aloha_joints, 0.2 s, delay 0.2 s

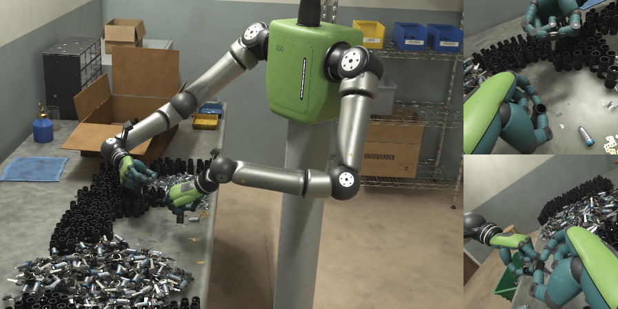R joints 41 25 -42 53 126 -72 -28, 559 -81 129, -53 78 -34, 78 60 15, 8, tips 17 30 107, 18 62 108, 6 45 64, -10 42 57, -22 42 52. L joints 30 24 -44 91 53 -54 7, 531 15 60, -15 -33 -93, -82 57 -7, 6, tips 18 -32 106, 18 -60 108, 6 -45 63, -10 -43 56, -22 -42 51. Camera 1420 1349 865, -59 -73 -36, -79 61 4
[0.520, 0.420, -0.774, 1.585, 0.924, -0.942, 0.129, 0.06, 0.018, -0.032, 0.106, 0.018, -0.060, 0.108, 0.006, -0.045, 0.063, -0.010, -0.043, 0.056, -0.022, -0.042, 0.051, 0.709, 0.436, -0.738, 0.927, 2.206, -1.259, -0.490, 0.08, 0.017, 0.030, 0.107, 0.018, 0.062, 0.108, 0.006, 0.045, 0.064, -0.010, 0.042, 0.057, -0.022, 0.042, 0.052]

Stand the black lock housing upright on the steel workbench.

[0.531, 0.309, -0.637, 1.244, 1.414, -0.934, -0.088, 0.00, 0.018, -0.035, 0.104, 0.019, -0.054, 0.106, 0.006, -0.045, 0.063, -0.010, -0.044, 0.055, -0.022, -0.042, 0.051, 0.709, 0.436, -0.738, 0.927, 2.206, -1.259, -0.489, 0.00, 0.017, 0.033, 0.105, 0.019, 0.057, 0.107, 0.006, 0.045, 0.064, -0.011, 0.043, 0.057, -0.021, 0.041, 0.052]
